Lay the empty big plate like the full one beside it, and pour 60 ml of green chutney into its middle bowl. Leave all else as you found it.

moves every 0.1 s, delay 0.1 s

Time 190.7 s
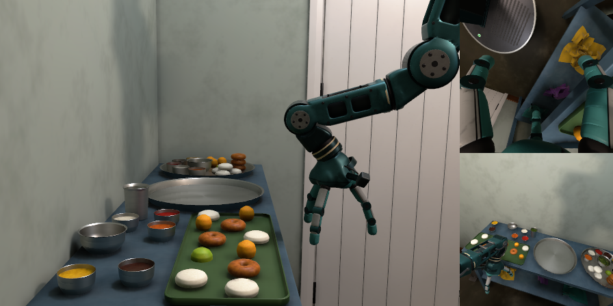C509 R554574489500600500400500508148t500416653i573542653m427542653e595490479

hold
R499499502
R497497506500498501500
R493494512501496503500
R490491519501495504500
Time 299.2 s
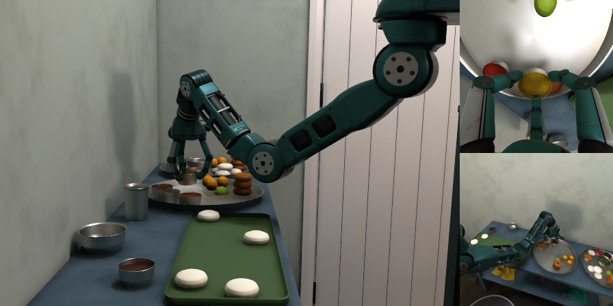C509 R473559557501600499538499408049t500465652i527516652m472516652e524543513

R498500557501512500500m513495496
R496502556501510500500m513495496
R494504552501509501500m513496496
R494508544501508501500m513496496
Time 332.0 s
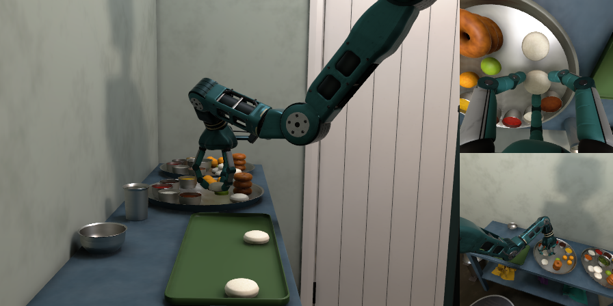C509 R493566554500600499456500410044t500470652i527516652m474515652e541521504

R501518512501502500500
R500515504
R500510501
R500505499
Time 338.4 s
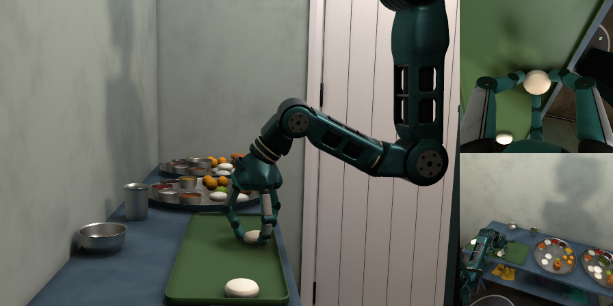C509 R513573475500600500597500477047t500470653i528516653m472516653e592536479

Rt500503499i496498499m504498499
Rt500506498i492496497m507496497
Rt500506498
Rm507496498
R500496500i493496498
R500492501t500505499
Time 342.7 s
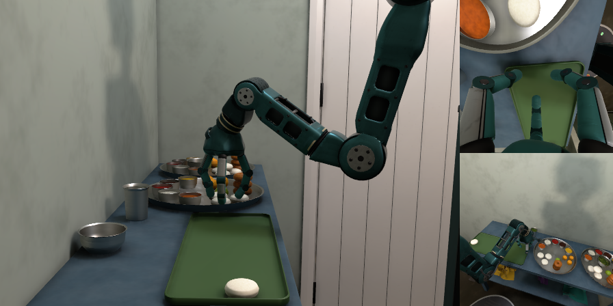C509 R497563512499600501583501444057t500463653i532518653m468518653e567535484

R504500443499483500500
R504500442499482500500
R504500442499481500500
R504501443499481500500
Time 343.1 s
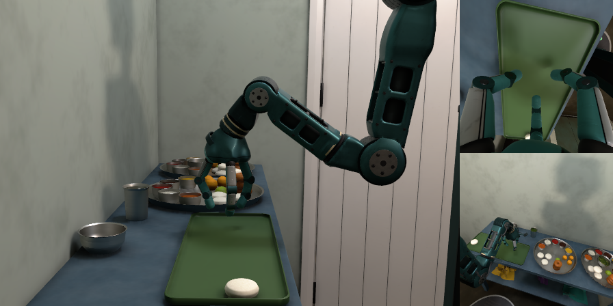C509 R499563488500600501594500467057t500463653i532518653m468518653e573536479

R503500443499481500500
R504500443499480500500
R504500443499480500500
R504500443499481500500
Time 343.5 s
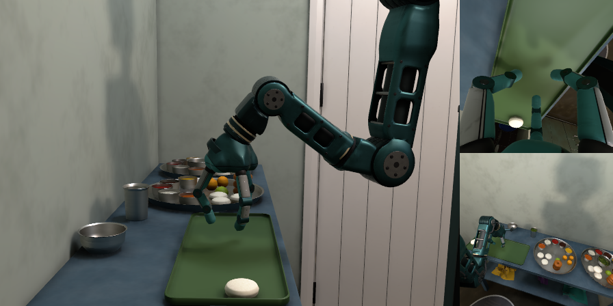C509 R501563465500600501600500494057t500463653i532518653m468518653e575536476

R503500443499481500500
R503500443499482500500
R503500443499483500500
R504501443499483500500
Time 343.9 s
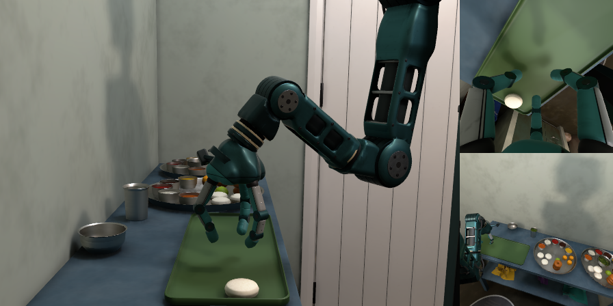C509 R502563441500600501598500521057t500463653i532518653m468518653e572536472

R504502446499485500500
R504503453499487500500
R502504468499491500500
R501505483
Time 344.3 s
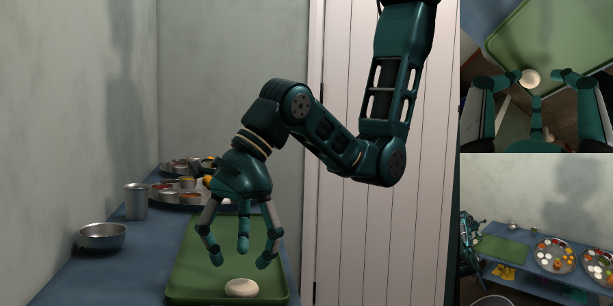C509 R504564420500600500591500541057t500463653i532518653m468518653e567534465

R500504493500499500500
hold
R500500499
R500500500499500500500
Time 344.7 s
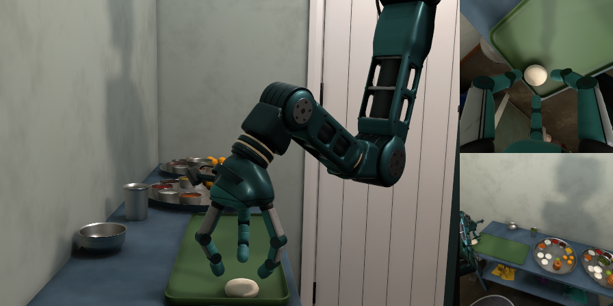C509 R504565417500600501590500543057t500463653i532518653m468518653e566534463

hold
hold
R500505500t500498500i502501500m498501500
R500510500t500497500i503502500
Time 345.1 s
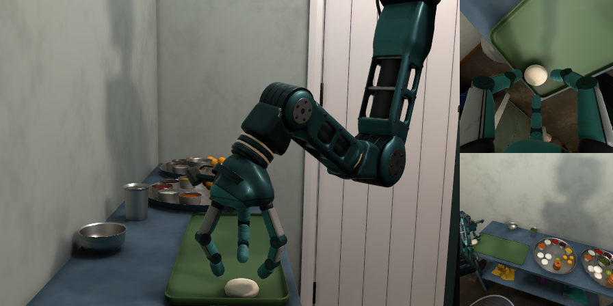C509 R504565416500600500590501543057t500463653i532518653m468518653e566534463

R500514501m498501500
R501516501500499500500
R500514501
R500509500
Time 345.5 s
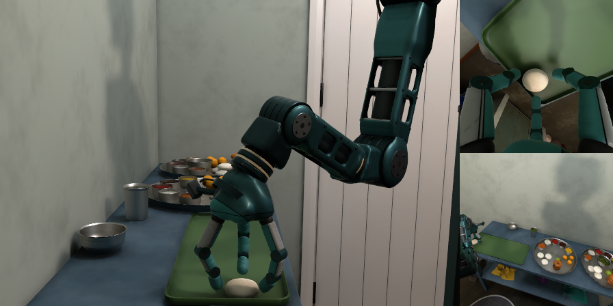C509 R504571417500600500590500544063t500460653i535520653m466520653e568534465

R500504500
hold
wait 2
Rt500506500i495497500m505497500
hold
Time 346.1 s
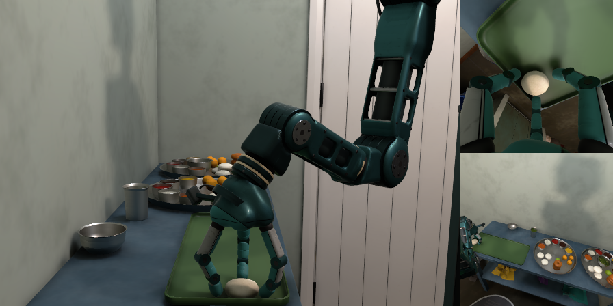C509 R504573417500600500590500544063t500460653i535520653m466520653e569534465

Rt500506500i495497500m505497500
Rt500506500i495497500m505497500
Rt500506500i495497500m505497500
Rt500500499i495497500m501499500
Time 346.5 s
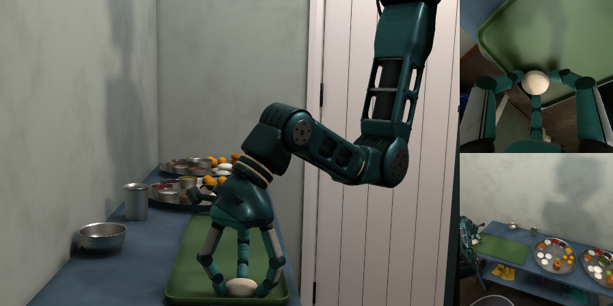C509 R504573417500600500590500544050t500467653i529517653m471517653e569534465

Ri495497500
Rt500505499i497498499m505497498
Rt500509498i493496497m510494496
Rt500509498
Ri493496497
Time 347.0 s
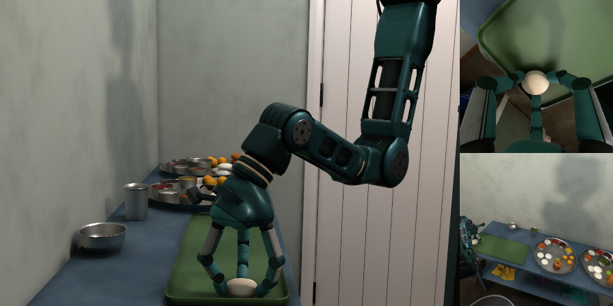C509 R504573417500600500590500544045t500469653i525515653m472516653e569534465

hold
R500498500
R500495500
R500489502500501500500
R500483506500502500500
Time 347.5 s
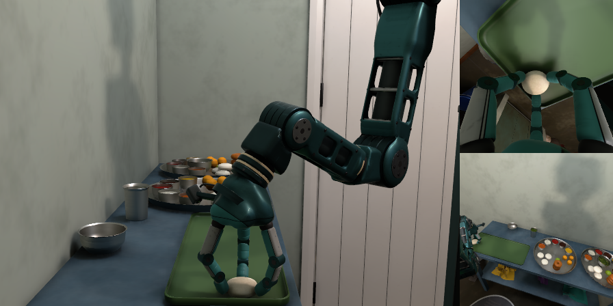C509 R504572417500600500590500544044t500470653i525514652m472516653e568534465

R499480515500505500500
R498481526500510500500
R498485537500514499500
R499490544501517499500
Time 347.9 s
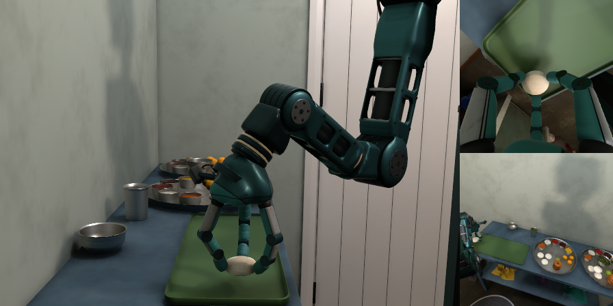C509 R504565423499600499593501537044t500470653i525514652m472516653e568535466

R499493547501519500500m509496498
R498496547501520500500m509496498
R498498545500519500500m509496498
R498499544500519500500m510496497
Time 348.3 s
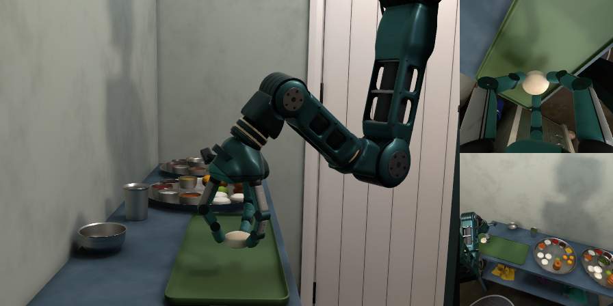C509 R503561442500600500599500511044t500470653i525514652m472516653e571536471

R498500543501519500500m510496497
R499500542501519500500i493497498m510497497
R498500541501519500500i493497498m510497497
R498500541501520500500i493497498m510497497
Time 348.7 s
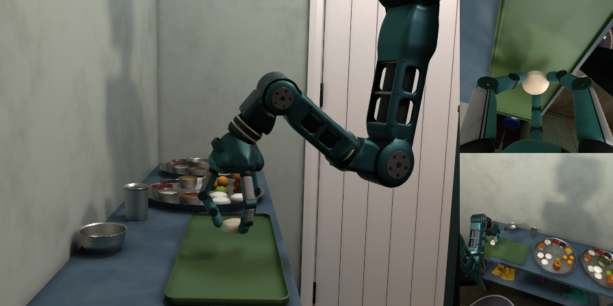C509 R503561460500600499599500484044t500470653i525514652m472516653e574536475

R498500541501519500500i493497497m510497497
R499500541501519500500i493497497m510497497
R499500541500519500500i493497498m510497497
R498500541500519500500i493497498m510497497
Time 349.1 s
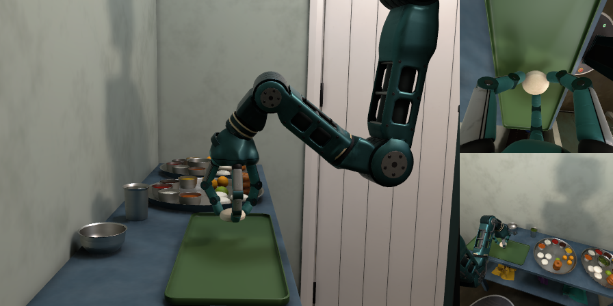C509 R502561477500600500590500457044t500470653i525514652m472516653e575536477

R498500541501519500500i493497498m510497497
R498500541501519500500i493497498m510497497
R498500542501520500500i492497498m510497497
R499500543501519500500i492497498m510497497
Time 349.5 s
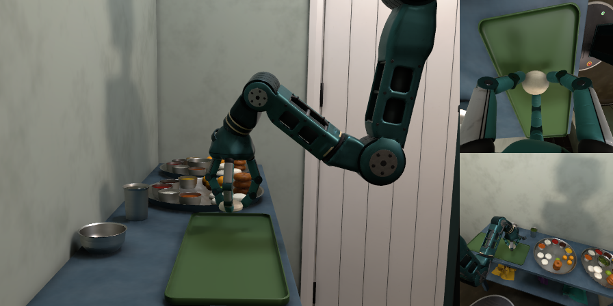C509 R501561494500600499575500434044t500470653i525514652m472516653e572536479

R498499544501519500500i492497497m510497497
R498500546500519500500i492497497m510497497
R498500547500519500500i492497497m510497497
R498500549501519500500i493497497m510498497
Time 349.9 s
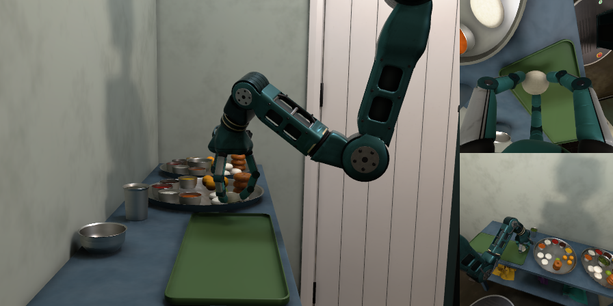C509 R500561513500600499553500415044t500470653i525514652m472516653e566535483

R498500551501519500500i493497498m510498497
R498501553501519500500i492497498m510498497
R498504552501519500500i492497498m510498497
R498506550501517499500i492497497m510498497
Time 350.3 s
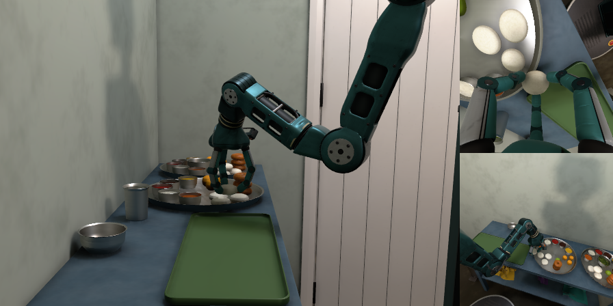C509 R500562534500600499528500404044t500470653i525514653m472516653e558532491

R498509541501513500500i492497497m510498497
R499512527501509500500i492497497m510498497
R500513514501505500500i492497497m510498497
R500511505i493497497m510498497
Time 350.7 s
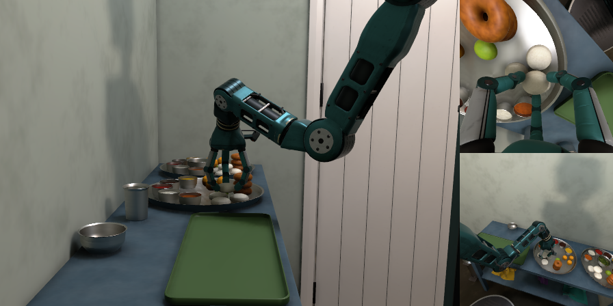C509 R499565551500600500508500400044t500470653i525514652m472516653e552528499

R500507500i493498498m510498497
Ri492497498m510498497
Ri492497498m510498498
Ri492497497m510498497
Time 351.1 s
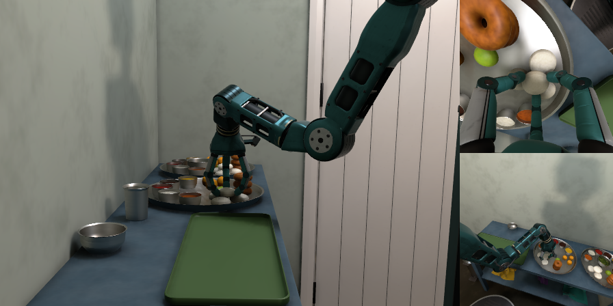C509 R499568552500600500507500400044t500470653i525514652m473516653e553528499

Ri492497497m510498497
Rt500504499i496499499m505499499
R500500500t500501500i500500501m500500501
R499500500t500499500i501501500m499500500
R499499500t500498500i501501500m499501500
R499499500t500498499i502501499m498501499
Rt500497500i502501500m498501500
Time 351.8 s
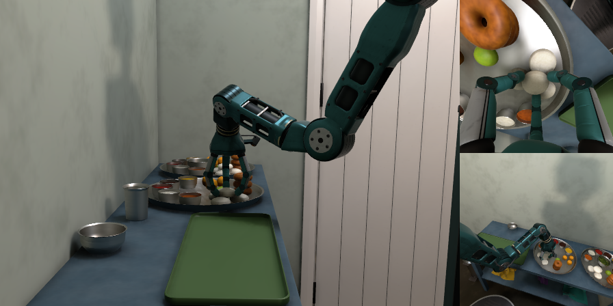C509 R499568552500600500507500400047t500468653i526515653m471517653e552528499

R499495500t500492500i508505500m494504500
R499487499t500488500i512507500m490506500
R497482492500499500500t500484500i515509500m486508500
R493482480500497500500t500483500i516509500m485509500
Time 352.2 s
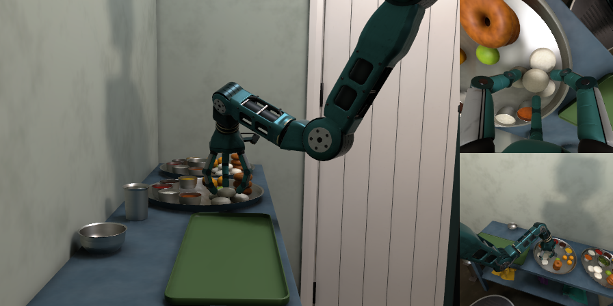C509 R498566552500600500507500400063t500460653i533519653m465520653e552528499

R487485466500495500500t500486500i514508500m487507499
R481489455499493500500
R477493449499491500500
R475496448500490500500
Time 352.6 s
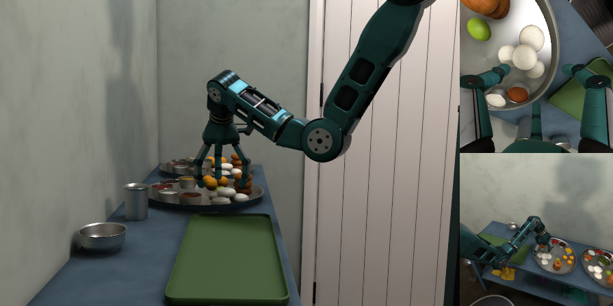C509 R493559539500600500513500401100t500442653i550529653m450529653e550528495

R474498449500491500500t500499500
R472500450499491500500
R470500451499491500500
R469500452499491500500
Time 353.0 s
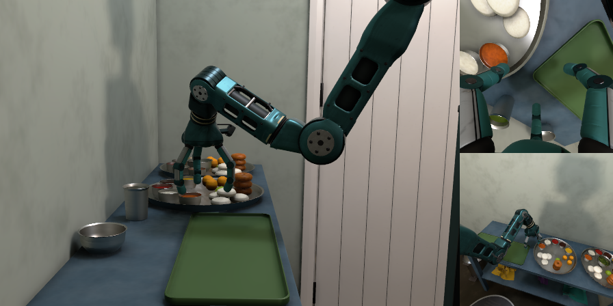C509 R483558518500600500527500404103t500440653i552530653m448530652e546528487

R468500452500492500500
R467500453500493500500
R465499454499493501500
R464500455499494501500
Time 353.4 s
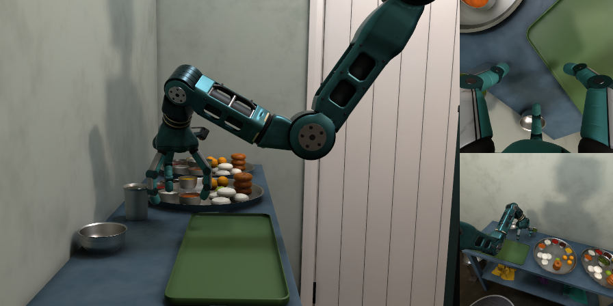C509 R469559498501600501538500407103t500440653i552530653m448530652e538523479

R464500456499495500500
R463500456500496500500
R463501459500496501500
R464502462500497501500
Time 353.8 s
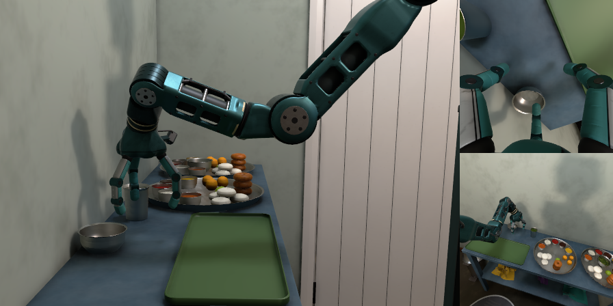C509 R454559479501600500545500411103t500440653i552530653m448530652e526514471

R472503471
R483505482
R493506493
R497503497499499501500
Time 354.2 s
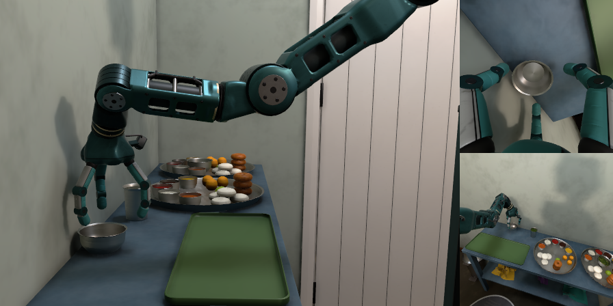C509 R443560467500600501547500412103t500440653i552530653m448530652e515501464

R499501499
R500501500500500500500
hold
hold
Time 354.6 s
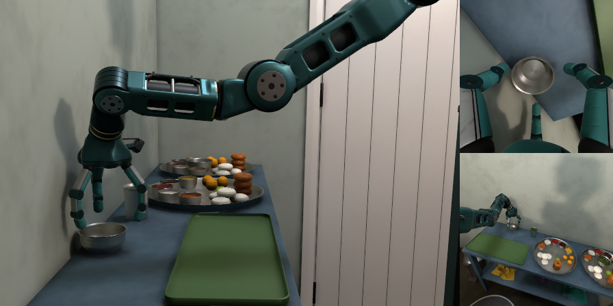C509 R442561466500600500548500412103t500440653i552530653m448530652e515500464

hold
R501505502
R501511503
R501517503
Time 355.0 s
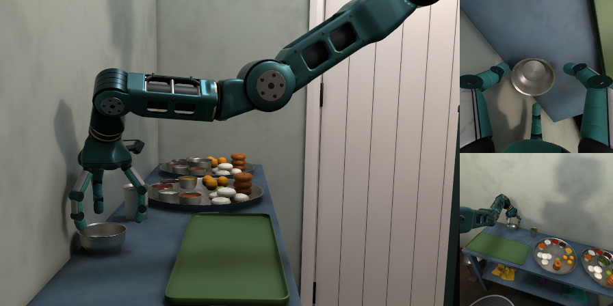C509 R442562466500600500548500412103t500440653i552530653m448530652e515500464

R501519502
R501516501
R500510500
R499504499
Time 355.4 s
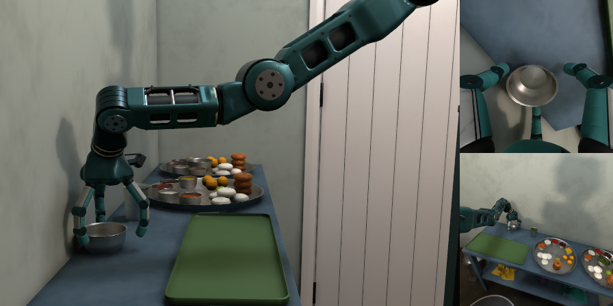C509 R442569467500600500548500412103t500440653i552530653m448530652e514500464

R500502500
hold
R500500500
hold
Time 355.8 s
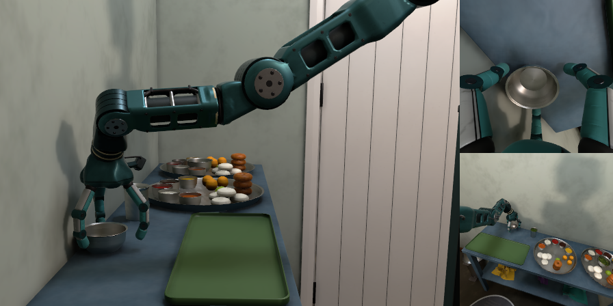C509 R442570467500600500548500412103t500440653i552530653m448530652e514499464

Rt500503500i498499500m503498500
Rt500505500i496498500m505497500
hold
Rt500503500i496498500m505497500
Ri496498500m505497500
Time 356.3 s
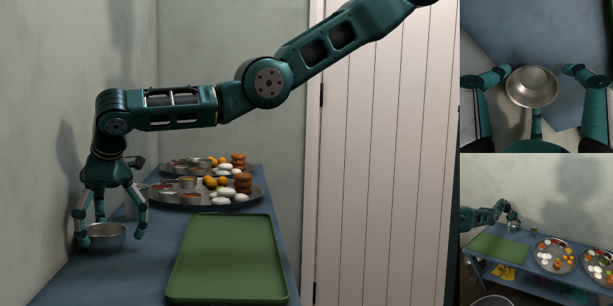C509 R442570467500600500548500412095t500444653i549528653m452528652e514499464

Rt500501500i496498500
Rt500498500i496498500m500500501
Ri496498500
Ri496498500
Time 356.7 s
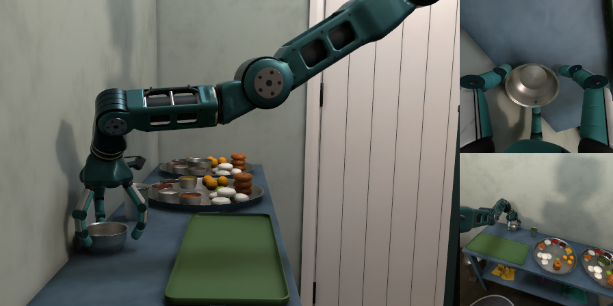C509 R442570467500600500548500412089t500445653i545526653m455526652e514499464

Ri496497500
Ri496497500m500500499
Ri495497500
Ri495497500
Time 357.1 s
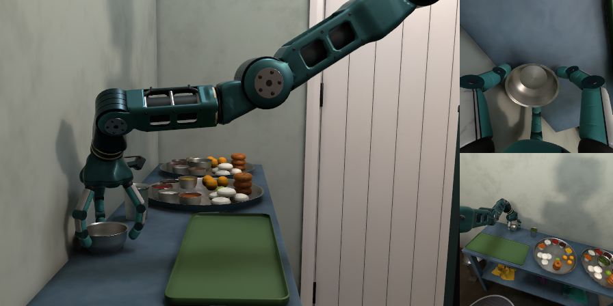C509 R442570467500600500548500412087t500443653i540523653m454526653e514499464

Ri495497500
Ri495497500
Ri495497500
Ri495497500
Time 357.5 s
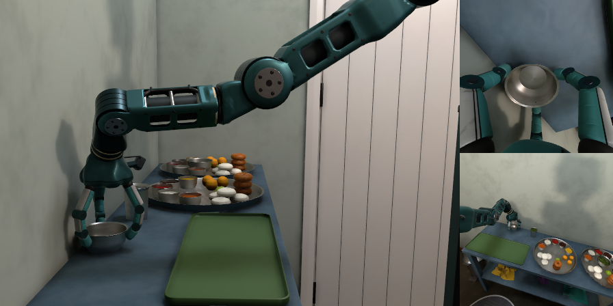C509 R442570467500600500548500412083t500443653i534520653m454526652e514499464

Ri498499500
Rt500504500i496498498m505497500
Rt500508500i492495497m510494500
Rt500510499i489494496m513492499
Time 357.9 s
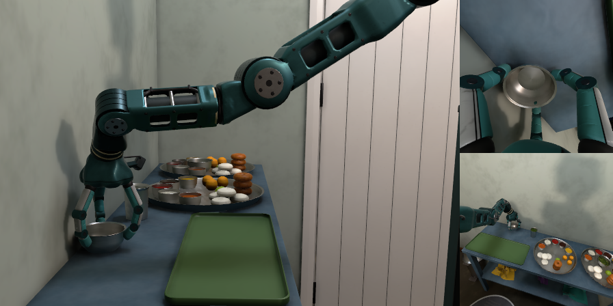C509 R442570467500600500548500412080t500444653i531518653m454526652e514499464

hold
hold
R500496500i490494497
R500491500
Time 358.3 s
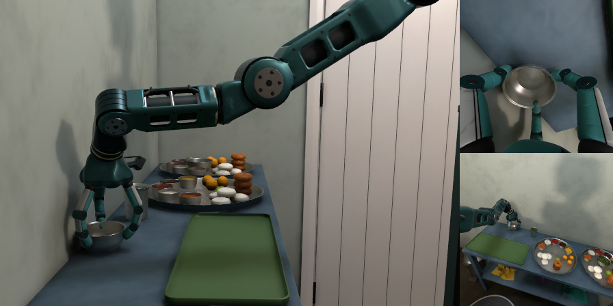C509 R442570467500600500548500412077t500446652i530517652m456526652e514499464

R501483502
R503477504
R506472508500501500500
R509472513500502500500
